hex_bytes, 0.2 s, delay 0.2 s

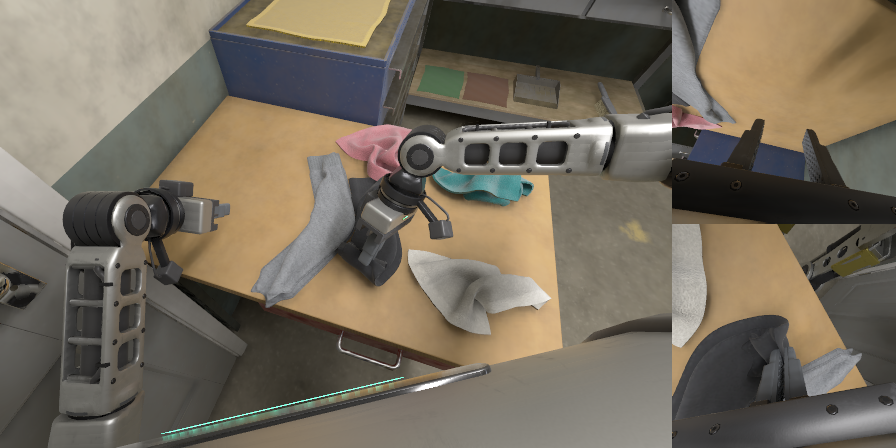R 57 479 239, -31 89 -33, -60 -45 -65, 4. L -227 433 313, 10 77 63, -99 0 16, 46. Base. Head -12 57. Camera 1340, 0 84 54, 100 0 0

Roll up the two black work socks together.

7FD76D7C06AA8047F0FFF800800800800800800943800800800800800
